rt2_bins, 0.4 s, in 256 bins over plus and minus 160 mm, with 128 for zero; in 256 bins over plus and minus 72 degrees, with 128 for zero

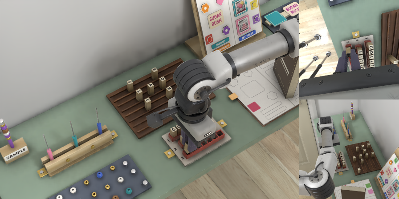R 655 107 806, 0 0 -100, 99 -16 0, 11. Camera 247 573 1769, 46 -40 -79, -67 -74 -2

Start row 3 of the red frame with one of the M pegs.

0 128 128 117 128 128 128 240
